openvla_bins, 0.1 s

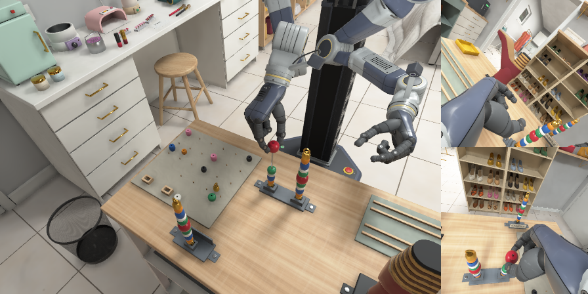R 123 -6 658, 28 86 42, -85 43 -31, 12, tips 15 28 125, 15 65 126, 6 45 65, -10 43 57, -22 41 52. L 331 7 624, -91 41 -4, -32 -65 68, 21, tips 16 -21 125, 15 -72 125, 7 -44 74, -10 -40 66, -22 -39 60. Base. Camera 652, -9 -70 -71

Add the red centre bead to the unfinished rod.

129 134 134 128 128 128 0 128 128 128 128 128 128 128 128 128 128 128 128 128 128 128 128 128 128 128 128 128 57 128 128 128 128 128 128 128 128 128 128 128 128 128 128 128 128 128 128
